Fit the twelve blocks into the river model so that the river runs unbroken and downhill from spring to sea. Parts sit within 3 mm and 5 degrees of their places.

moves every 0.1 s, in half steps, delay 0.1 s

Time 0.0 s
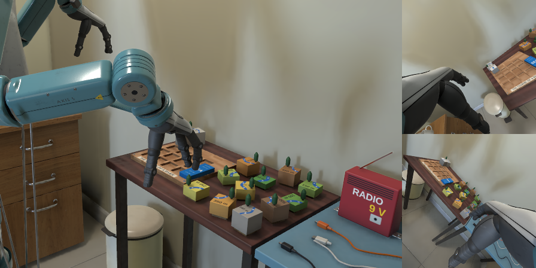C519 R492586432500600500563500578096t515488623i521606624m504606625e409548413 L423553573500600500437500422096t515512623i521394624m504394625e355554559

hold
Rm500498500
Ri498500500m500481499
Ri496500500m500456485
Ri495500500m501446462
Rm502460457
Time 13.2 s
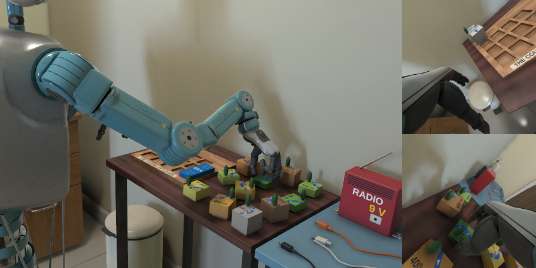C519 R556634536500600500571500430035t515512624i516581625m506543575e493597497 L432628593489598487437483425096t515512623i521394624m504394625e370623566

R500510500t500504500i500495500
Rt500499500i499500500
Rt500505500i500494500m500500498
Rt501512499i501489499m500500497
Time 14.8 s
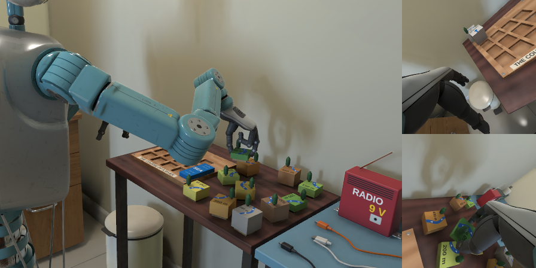C519 R532616541501600500598499478030t515516624i515577625m506544564e500587476 L432628593489599487437483425096t515512623i521394624m504394625e370623566

R395502524499428502500
R395502524499428502500
R396508522501428503500
R398522523501428503500
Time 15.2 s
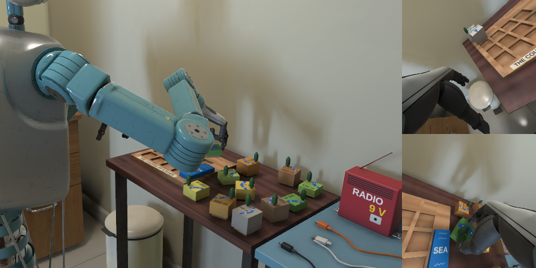C519 R510616546501600500595499530030t515516624i515577625m506545563e499587468 L432628593489598487437483425096t515512623i521394624m504394625e370623566

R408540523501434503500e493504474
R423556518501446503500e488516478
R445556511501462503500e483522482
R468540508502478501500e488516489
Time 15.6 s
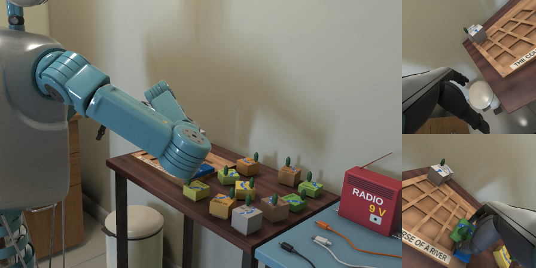C519 R494626550500600500576500565030t515516624i515577625m506545563e496590464 L432628593489598487437483425096t515512623i521394624m504394625e370624566

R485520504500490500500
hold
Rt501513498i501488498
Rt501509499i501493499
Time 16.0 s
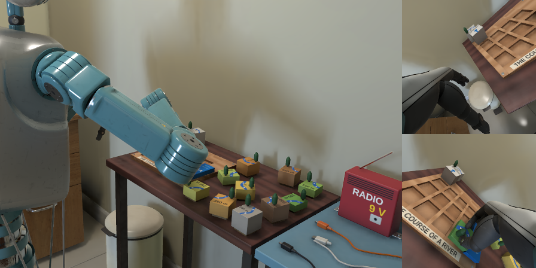C519 R492629550500600500573500568006t515531622i516560623m506545563e496591464 L432628593489598487437483425096t515512623i521394624m504394625e370624566

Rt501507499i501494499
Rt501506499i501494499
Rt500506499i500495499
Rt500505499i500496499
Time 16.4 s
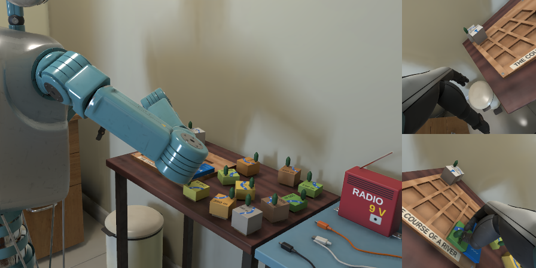C519 R492629550500600500573500568000t516540621i517553622m506545563e496591464 L432628593489598487437483425096t515512623i521394624m504394625e370624566

R500498500t500502500i500498500
R500496500t500491502i499509502m500499503
R500488500t499477504i498523504m500499507
R500474500t499472503i498529503m500499510
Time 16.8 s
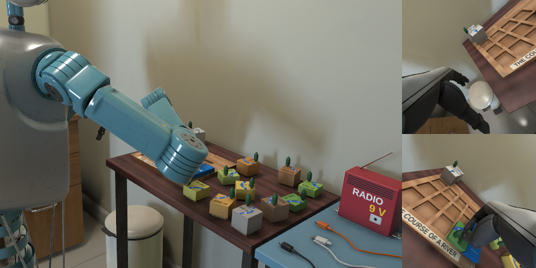C519 R492628550500600500573500568007t516531623i516563624m506544566e496591464 L432628593489598487437483425096t515512623i521394624m504394625e370624566

R500464500
R498460499t500489500m500500505
R500464500
R500476500
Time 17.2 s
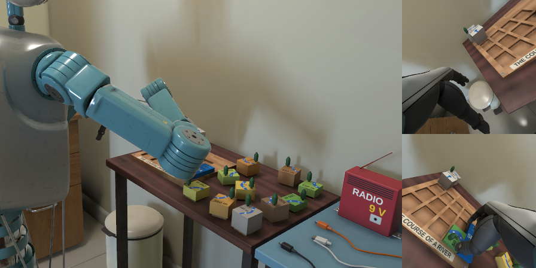C519 R492620550500600500573500568037t515511624i515583625m506543574e498589466 L432628593489598487437483425096t515512623i521394624m504394625e370624566

R499488502
hold
hold
hold
R501506498
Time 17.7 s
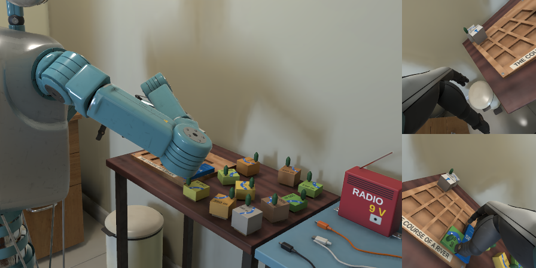C519 R492618550500600500573500568038t515510624i515583625m506543575e498588466 L432628593489598487437483425096t515512623i521394624m504394625e370624566

R501514498
R502532497
R502550497
R501558498
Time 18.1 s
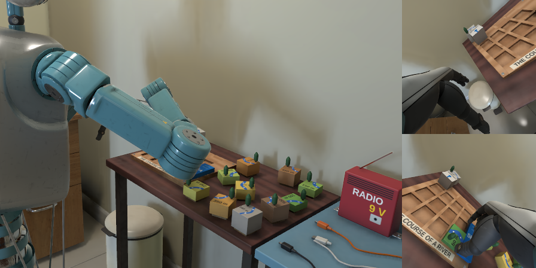C519 R493625550500600500573500568038t515510624i515583625m506543575e496590464 L432628593489598487437483425096t515512623i521394624m504394625e370624566

R500556500t500504500i500497500
R500540500t500506500i500495500
R500522500i500495500
R502508501t500504500i500495500
